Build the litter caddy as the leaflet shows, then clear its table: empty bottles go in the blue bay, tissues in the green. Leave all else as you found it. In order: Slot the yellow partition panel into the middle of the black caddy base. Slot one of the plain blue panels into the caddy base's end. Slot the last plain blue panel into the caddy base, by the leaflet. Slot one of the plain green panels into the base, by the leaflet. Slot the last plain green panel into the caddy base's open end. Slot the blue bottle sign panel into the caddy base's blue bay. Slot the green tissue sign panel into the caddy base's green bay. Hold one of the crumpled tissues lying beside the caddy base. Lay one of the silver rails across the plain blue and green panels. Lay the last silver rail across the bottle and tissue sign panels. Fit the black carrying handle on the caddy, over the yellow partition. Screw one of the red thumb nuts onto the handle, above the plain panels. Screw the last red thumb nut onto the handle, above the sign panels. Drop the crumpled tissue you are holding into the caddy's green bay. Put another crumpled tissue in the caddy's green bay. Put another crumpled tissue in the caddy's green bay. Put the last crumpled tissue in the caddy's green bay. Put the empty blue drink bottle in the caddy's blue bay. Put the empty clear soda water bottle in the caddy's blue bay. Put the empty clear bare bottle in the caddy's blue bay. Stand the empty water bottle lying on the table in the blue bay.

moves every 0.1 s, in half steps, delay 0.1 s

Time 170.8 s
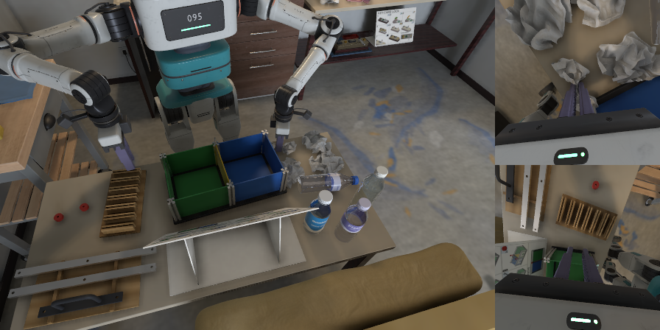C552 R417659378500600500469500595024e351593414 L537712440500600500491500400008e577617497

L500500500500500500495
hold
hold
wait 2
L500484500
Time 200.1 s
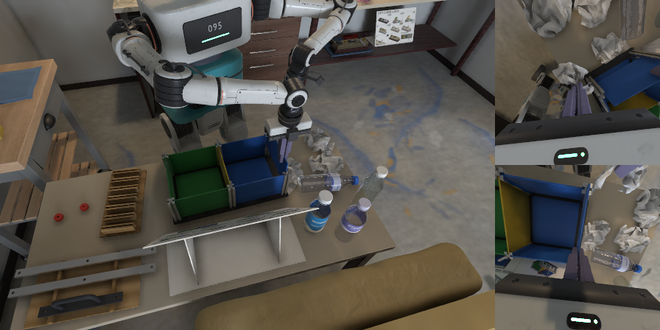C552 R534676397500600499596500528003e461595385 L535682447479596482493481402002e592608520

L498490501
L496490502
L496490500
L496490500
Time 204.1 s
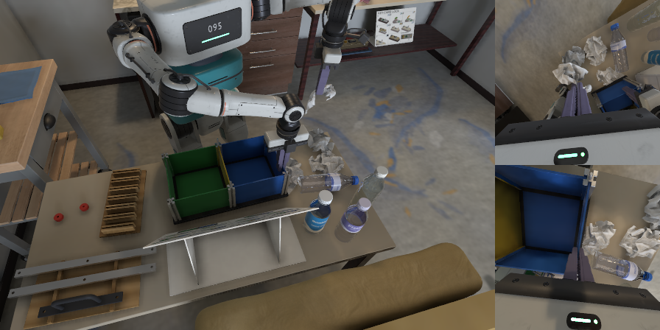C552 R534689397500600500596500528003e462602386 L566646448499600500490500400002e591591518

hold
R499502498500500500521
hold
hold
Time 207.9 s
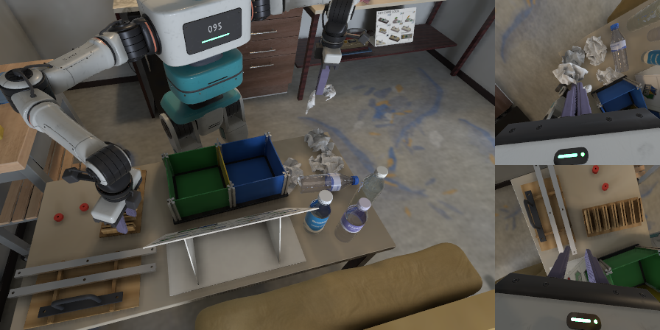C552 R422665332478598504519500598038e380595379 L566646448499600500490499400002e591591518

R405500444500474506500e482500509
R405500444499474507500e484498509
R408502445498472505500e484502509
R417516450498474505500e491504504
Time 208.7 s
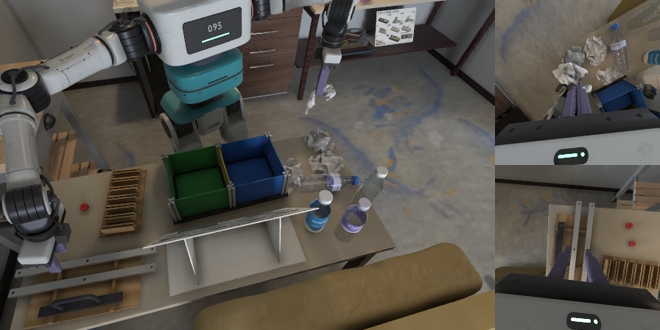C552 R385673310471596496484500599038e376597381 L566646448499600500490499400002e591591518

R497586497
R502564499
R503540501
R503518501
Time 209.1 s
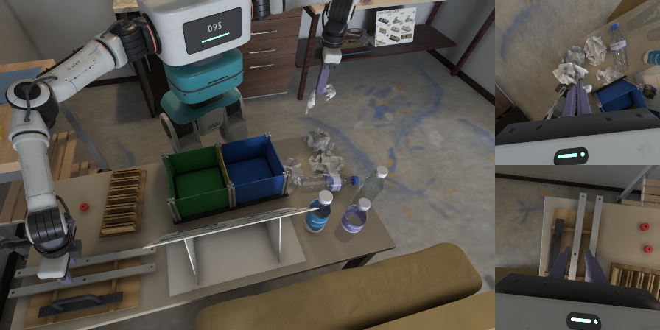C552 R383692309471595494482500598038e379603380 L566646448499600500490500400002e591591518

R502504499
hold
hold
R495514498
R489530494
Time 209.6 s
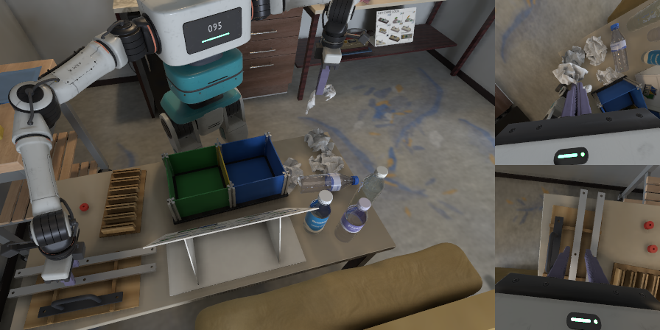C552 R384694309471595494482501598038e379604380 L566646448499600500490500400002e591591518

R486538493
R487538495
R488536496500498500500
R490534498
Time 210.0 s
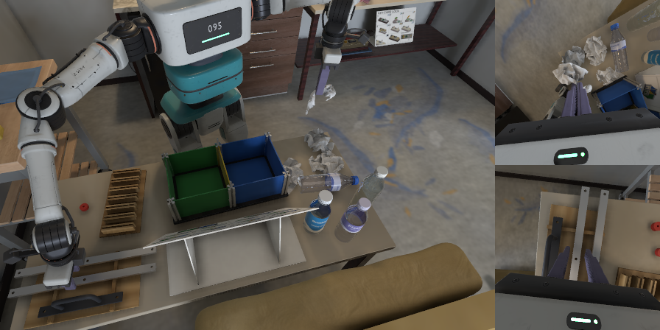C552 R381701308471595494482500598038e382608378 L566646448499600500490500400002e591591518

R490530498500500500500
R493524499500500500462
R496516500
R497508499
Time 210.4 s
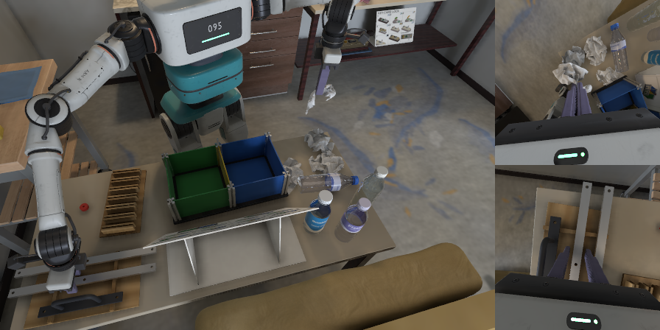C552 R379708307471596494481500598038e385611378 L566646448499600500490500400002e591591518

hold
hold
hold
hold
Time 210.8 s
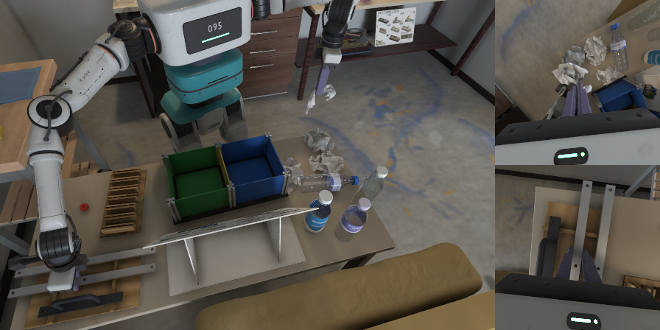C552 R379709307471596494481500598021e385612378 L566646448499600500490500400002e591591518

hold
R499482503
R497460503
R494432507
R493412509
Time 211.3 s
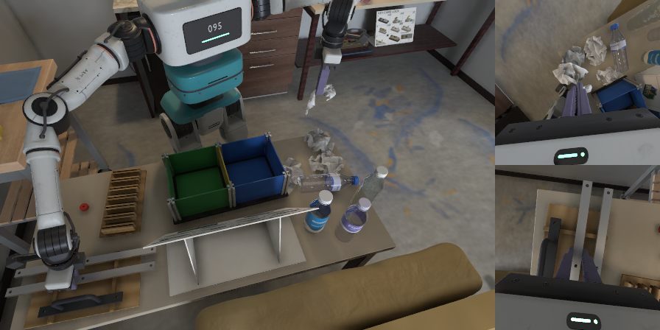C552 R379707307471595494481500598021e383610378 L566646448499600500490500400002e591591518

R494400511
R495396513
R499396513e473466520
R508404518e478468515
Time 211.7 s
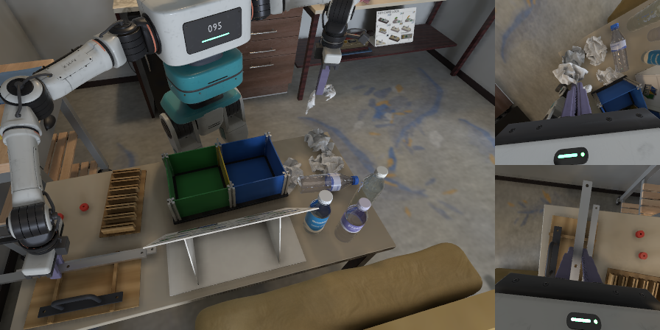C552 R377684310471595494481501598021e373602383 L566646448499600500490500400002e591591518

R531426528e483482511
R555454538e489490509
R574478543503498501500
R591492547502496499500
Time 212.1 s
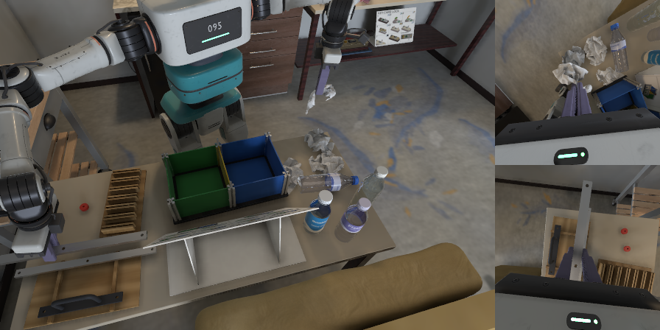C552 R383668316471595494481501598021e369597386 L566646448499600500490500400002e591591518

R597498551
R595500552
R595502552502498499500
R595500552502496499500
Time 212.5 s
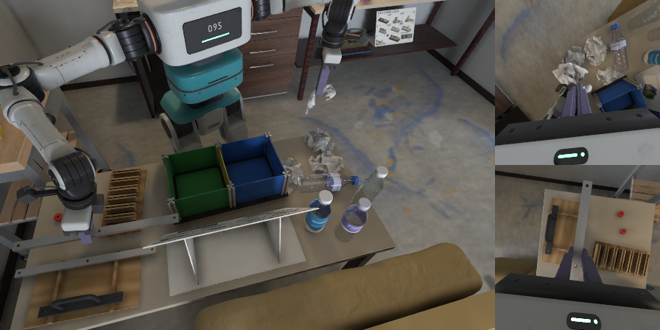C552 R403667327471595493479500598021e371596385 L566646448499600500490500400002e591591518

R595498552
R595500552501498497500e544488475
R594500550e550484475
R594500550499498498500
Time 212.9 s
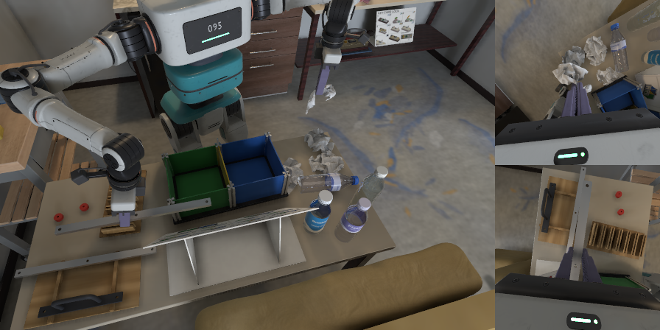C552 R422667337470595493478500597021e379595380 L566646448499600500490500400002e591591518

R594498550500496500500
R594498550
R595500552501498497500
R595500552501498497500
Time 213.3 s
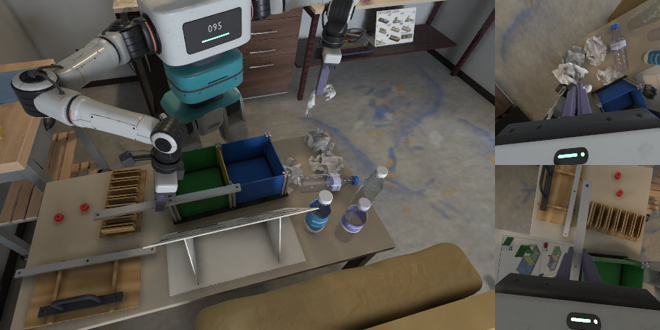C552 R445667350470595492476500597021e393593374 L566646448499600500490500400002e591591518

R594498550e579488487
R594498550500496500500
R594498550
R589502548499498498500
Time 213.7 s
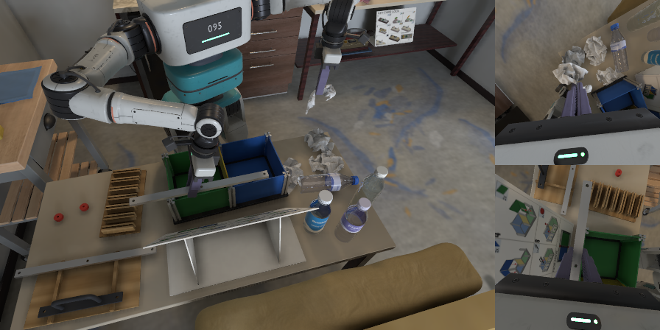C552 R466667361471595492474500597021e412591371 L566646448499600500490500400002e591591518

R572508539
R553514530501498497500 L500500500
R530522516
R513526505
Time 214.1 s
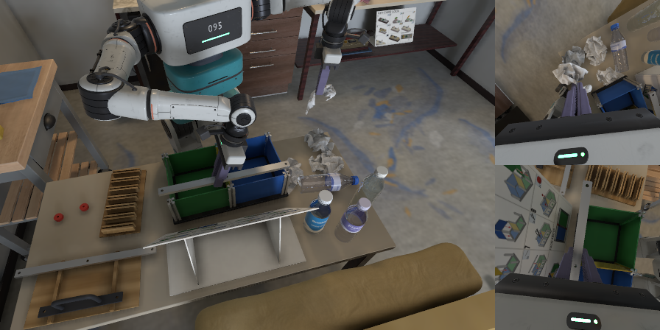C552 R482669370471595492473500596021e427592372 L566646448499600500490500400002e591591518

R503518501
hold
hold
hold
R500502500
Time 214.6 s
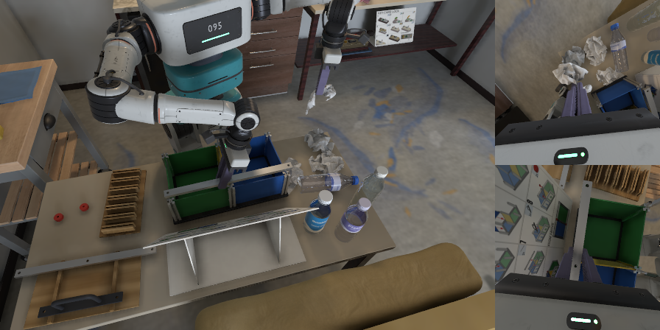C552 R484673371472596492473500596021e429594372 L566646448499600500490500400002e591591518

R500506500500498500500
R499510498
R500510500
R500510500
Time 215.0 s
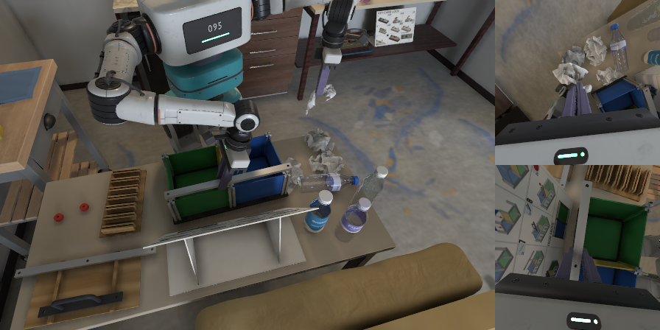C552 R484674370472596491472500596021e429595372 L566646448499600500490500400002e591591518

R500510500
R500510500
R500508500
R500508500
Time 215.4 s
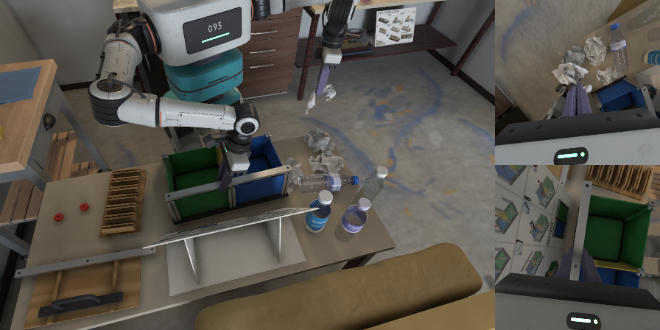C552 R484677370472595492472500596021e429596372 L566646448499600500490500400002e591591518

R500508500
R500510500
R500510500
R500510500
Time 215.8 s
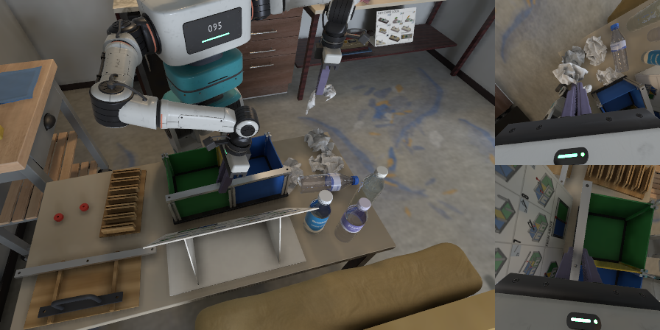C552 R484679370472596492472500596021e430597372 L566646448499600500490500400002e591591518

R500508500
R500508500
R501508502
hold
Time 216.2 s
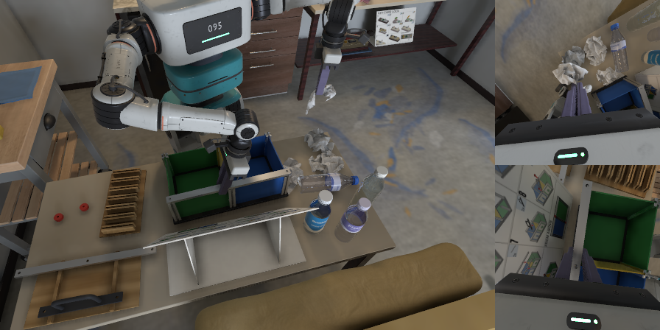C552 R483681370472595492472500596021e430598372 L566646448499600500490500400002e591591518

R500500500
hold
hold
R500502500500500500517
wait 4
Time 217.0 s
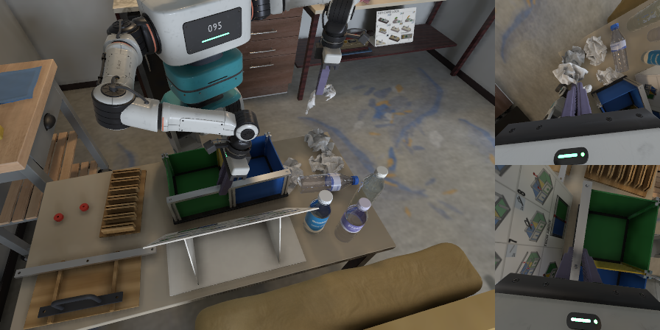C552 R484682371472596492472500596025e430599372 L566646448499600500490500400002e591591518

hold
hold
hold
R505482502
R510462502
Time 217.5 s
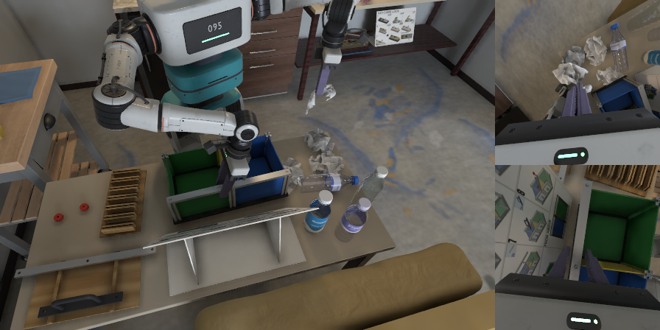C552 R484682371472595492472500596038e430599372 L566646448499600500490500400002e591591518

R512442504
R509434501
R489446494
R466466486501502497500e457476496
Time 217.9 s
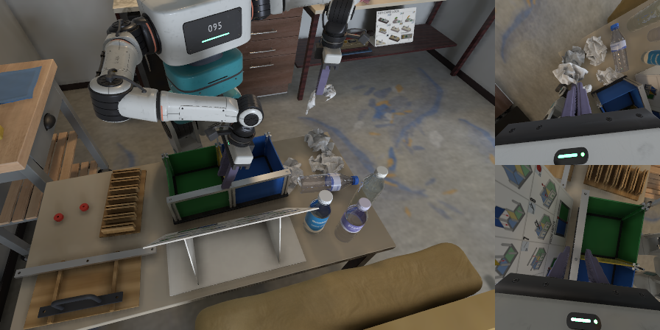C552 R486671371472596492472500596038e431594372 L566646448499600500490500400002e591591518

R439484473502502495500
R420496464502502495500
R410502459502502495500
R407500458501502493500
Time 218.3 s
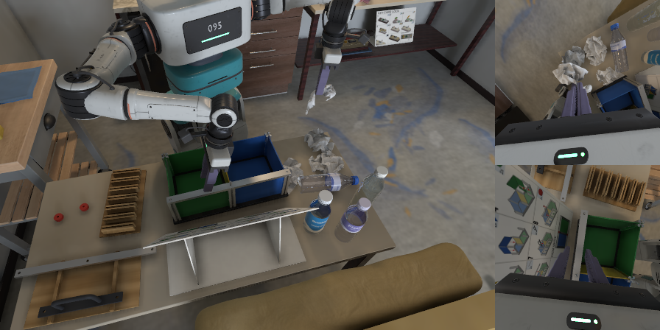C552 R471666364475597493473500596038e416591371 L566646448499600500490499400002e591591518

R407500458501502493500
R405500459502502495500
R405500459502504495500
R406500456501504493500
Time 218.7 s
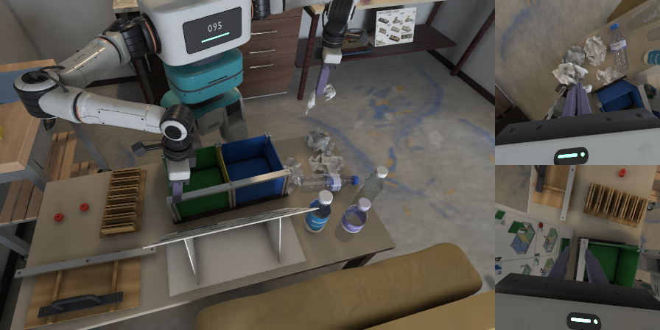C552 R450666355481598495475500597038e393593374 L566646448499600500490499400002e591591518

R406500456501502493500
R407500458502502495500
R407502458502502495500
R404502457502502495500
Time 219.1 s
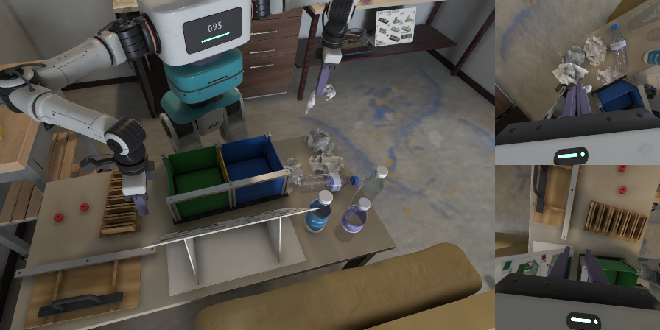C552 R430666345486599497477500597038e374596382 L566646448499600500490499400002e591591518

R404500457501502493500
R407500458501504493500
R407500458500504496500
R407500458500502496500
